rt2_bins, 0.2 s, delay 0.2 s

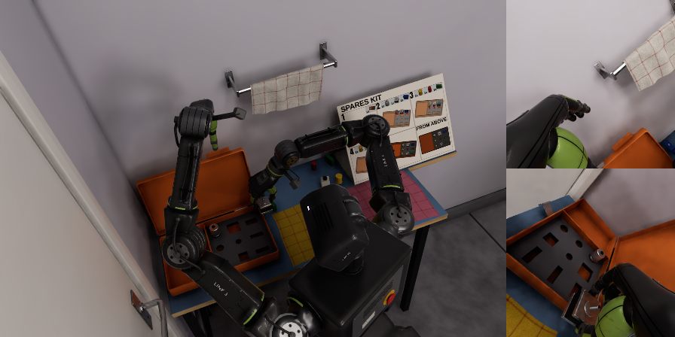R 438 -74 103, 13 -6 -99, 39 92 -1, 23, tips 15 20 124, 16 71 125, 6 45 62, -10 42 56, -22 42 51. L 481 15 470, 28 -19 -94, -77 54 -34, 96, tips 15 12 123, 21 -106 124, 4 -106 125, -13 -107 122, -28 -104 102. Base. Camera -311 444 1152, 60 -40 -69, -67 -73 -15

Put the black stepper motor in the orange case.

0 142 156 125 128 128 125 235 128 128 128 128 128 128 128 128 128 128 128 128 128 128 128 128 128 128 128 128 128 0 128 128 128 128 128 128 128 128 128 128 128 128 128 128 128 128 128 128
